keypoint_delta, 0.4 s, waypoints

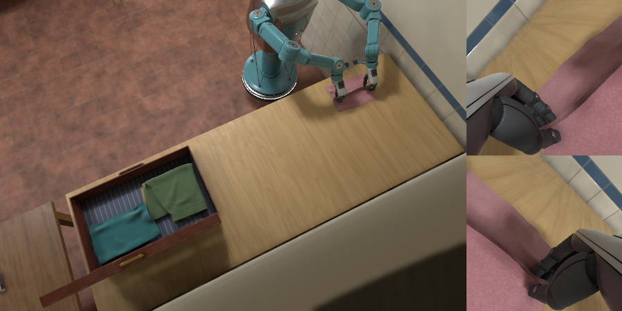R 557 1584 922, 1 100 -1, 37 -1 -93, 9, tips 15 34 124, 21 58 127, 4 58 125. L 733 1584 990, 0 100 -1, -36 1 93, 10, tips 15 -33 124, 22 -56 126, 5 -60 125. Base. Camera 1602, -4 94 34, 100 4 0

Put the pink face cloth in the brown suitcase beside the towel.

R500502499474502566526500434t500464498i499536496m500536497 L501503500474501565525500435t499534498i498461496m500465498 B500500500
